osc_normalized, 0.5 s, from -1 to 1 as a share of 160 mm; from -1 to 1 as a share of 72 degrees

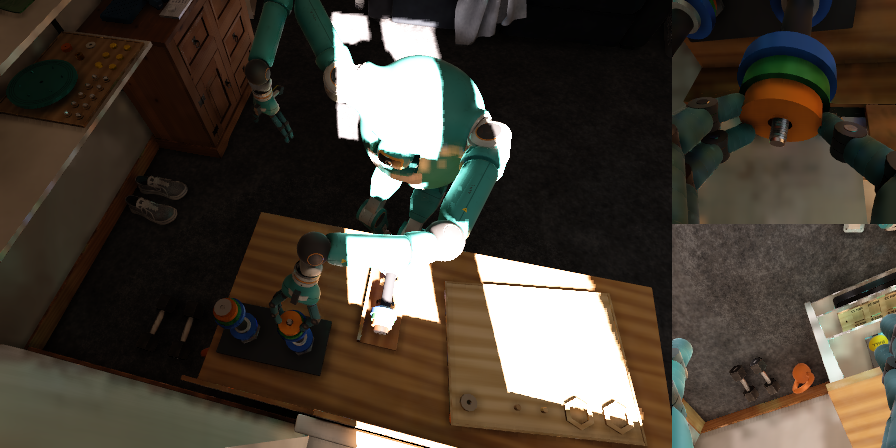R 225 -435 190, 0 -1 -100, 0 100 -1, 126, tips 0 -75 146, 12 74 147, -12 74 147. L 725 52 260, 52 -1 -86, -16 98 -11, 44, tips 0 31 145, 12 -33 146, -12 -28 146. Base. Camera 835 304 1181, -37 -30 -88, -57 82 -4

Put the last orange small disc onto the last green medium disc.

[0.000, 0.000, 0.000, 0.000, 0.000, 0.000, -1.00, 0.000, 0.000, 0.000, 0.000, 0.000, 0.000, 0.000, 0.000, 0.000, 0.003, -0.001, -0.008, 0.000, 0.000, 0.000, 0.13, 0.000, 0.182, 0.046, 0.000, -0.183, 0.039, 0.000, -0.142, 0.031, 0.000, 0.000, 0.000]
